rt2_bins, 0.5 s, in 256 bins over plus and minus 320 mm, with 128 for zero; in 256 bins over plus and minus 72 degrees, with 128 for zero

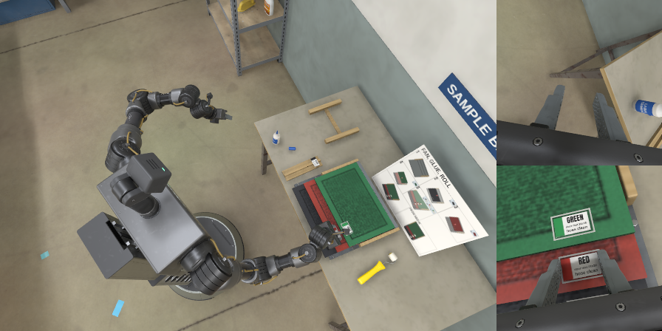R 576 -456 805, 54 -19 -82, -33 -94 1, 49. L 569 329 875, 56 -10 -82, 45 -80 41, 40. Base. Camera 156 -376 2161, 23 30 -92, 75 -66 -3

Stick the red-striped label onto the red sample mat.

0 128 128 127 129 127 127 106 128 128 128 128 128 128 163 128 128 128
